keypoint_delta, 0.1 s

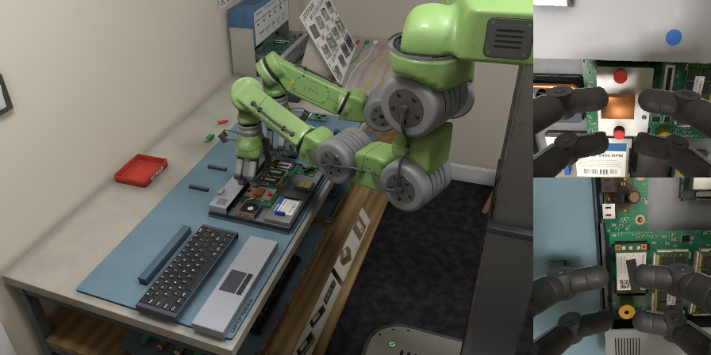R 0 812 1346, 8 100 -4, -40 0 -92, 15, tips 18 -16 131, 18 15 131, -18 15 130, -18 -15 130. L -81 810 1202, 1 100 0, 40 0 92, 19, tips 18 18 131, 18 -17 131, -18 -17 130, -18 17 130. Base. Camera 1726, -3 55 83, 100 6 0

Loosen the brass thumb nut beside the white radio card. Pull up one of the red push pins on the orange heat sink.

R499516499502500501501501501t500500500i500501500m500500500r500500500 L492505503517499498513500489t500500500i500500500m500500500r500500500 B500500500
